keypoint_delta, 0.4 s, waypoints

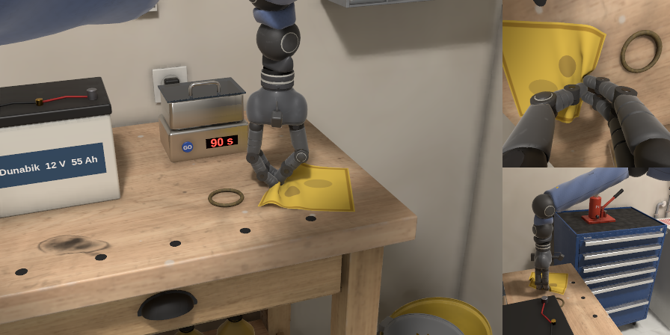R 36 523 1069, -2 100 0, -99 -2 10, 0, tips 0 -9 176, 15 4 178, -15 1 176. Camera 546, -1 43 90, 100 2 0

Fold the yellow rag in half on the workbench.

R525488498463499503463493503t500508497i500491496m500496498
